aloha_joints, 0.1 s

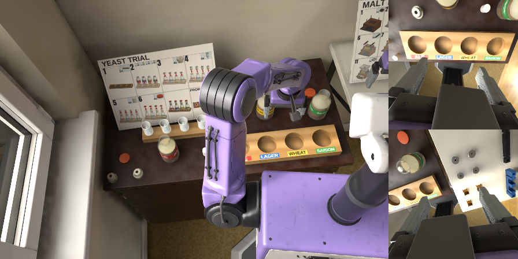R joints 151 26 25 101 -15 -77 52, 501 -218 281, 0 0 -100, 0 -100 0, 94. L joints 157 2 29 116 -3 -54 53, 415 88 226, 0 0 -100, 0 -100 0, 94. Torso joints 746. Base. Camera -153 214 1193, 45 14 -88, 9 -99 -11
[2.749, 0.039, 0.503, 2.027, -0.054, -0.940, 0.921, 1.00, 2.640, 0.448, 0.438, 1.762, -0.268, -1.347, 0.907, 1.00, 0.746, 0.000, 0.000, 0.000]

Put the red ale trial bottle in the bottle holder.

[2.750, 0.038, 0.504, 2.028, -0.054, -0.940, 0.922, 1.00, 2.642, 0.450, 0.437, 1.765, -0.270, -1.346, 0.906, 1.00, 0.746, 0.000, 0.000, 0.102]
